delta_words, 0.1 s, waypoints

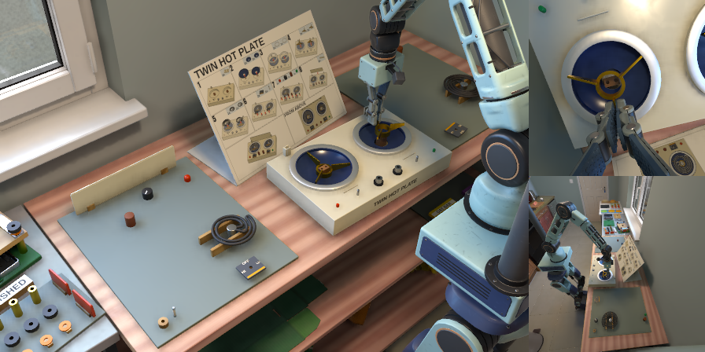R 275 980 1322, 0 100 0, -80 0 -60, 1. Base. Camera 1085, -1 67 75, 100 1 0

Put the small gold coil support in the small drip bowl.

R down 12 close 1 B500501500
